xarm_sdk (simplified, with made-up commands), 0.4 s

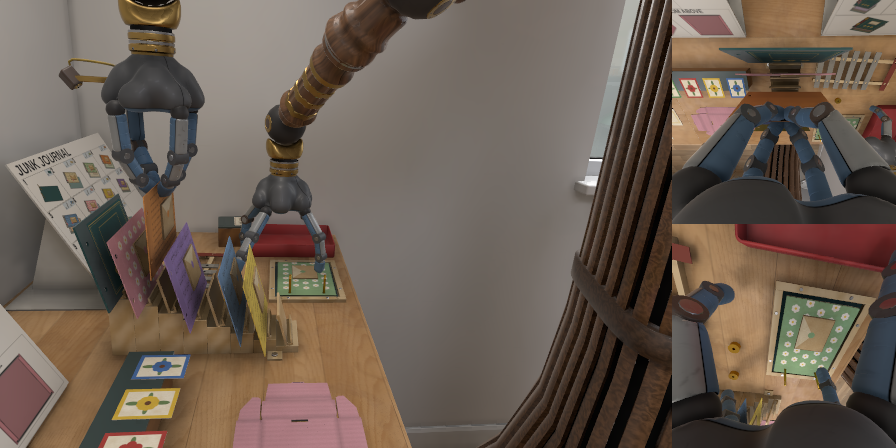R 585 -122 54, 1 0 -100, -95 32 -1, 175, tips 0 -97 179, 146 0 157, 0 98 179, -146 0 157. L 685 185 266, 1 0 -100, 88 -47 1, 2, tips 0 11 177, 10 1 178, 0 -10 178, -10 0 178. Base. Camera 318 799 434, 15 -94 -30, -98 -18 6
right.set_servo_cartesian([585.4, -121.9, 53.8, -179.4, 0.2, -108.8])
right.set_gripper_position(762)
right.move_thumb(0.0, -97.1, 178.8)
right.move_index(146.3, -0.1, 157.3)
right.move_middle(0.1, 97.6, 179.3)
right.move_ring(-145.8, 0.1, 157.3)
left.set_servo_cartesian([684.7, 184.8, 266.3, 179.7, -0.1, 62.1])
left.set_gripper_position(7)
left.move_thumb(0.0, 11.3, 177.3)
left.move_index(10.4, 0.8, 177.5)
left.move_middle(0.0, -9.9, 178.1)
left.move_ring(-10.2, 0.3, 178.2)
base.move(0.0, 0.0, 0.0)

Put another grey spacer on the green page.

right.set_servo_cartesian([685.2, -106.7, 63.5, -179.5, 0.1, -92.0])
right.set_gripper_position(648)
right.move_thumb(0.0, -87.2, 178.9)
right.move_index(145.4, -0.2, 157.3)
right.move_middle(0.1, 78.6, 178.7)
right.move_ring(-145.9, 0.2, 157.2)
left.set_servo_cartesian([672.7, 238.2, 316.0, 182.9, 3.1, 62.2])
left.set_gripper_position(0)
left.move_thumb(0.0, -7.7, 164.5)
left.move_index(-17.0, -1.4, 157.6)
left.move_middle(1.4, 20.2, 155.5)
left.move_ring(19.1, 1.5, 155.7)
